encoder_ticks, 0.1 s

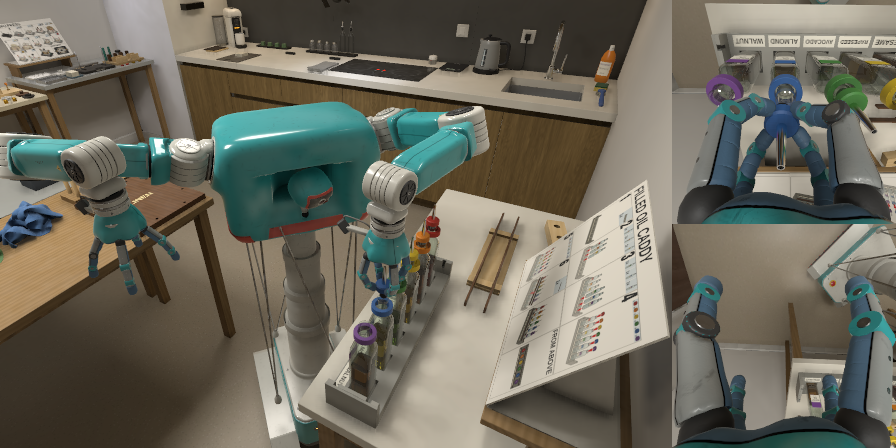R joints 76 100 -52 122 115 -99 -46, 331 -393 1140, 0 0 -100, 0 100 0, 126, tips 0 -73 123, 72 0 123, 0 72 123, -72 0 123. L joints 107 32 -84 73 -70 89 -121, 500 54 1099, 0 0 -100, -100 5 0, 26, tips 0 17 123, 20 0 123, 0 -22 121, -20 0 122. Torso joints 472. Base. Camera 1010 -206 1627, -78 25 -57, 32 95 -2
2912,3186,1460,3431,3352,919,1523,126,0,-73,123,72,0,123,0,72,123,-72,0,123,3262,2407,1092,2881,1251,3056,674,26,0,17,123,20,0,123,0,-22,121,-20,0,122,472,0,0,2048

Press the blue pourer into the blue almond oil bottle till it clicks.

2912,3186,1460,3431,3352,919,1523,126,0,-73,123,72,0,123,0,72,123,-72,0,123,3260,2412,1091,2895,1250,3052,681,11,0,-5,109,-13,2,102,1,5,104,11,2,101,472,0,0,2048
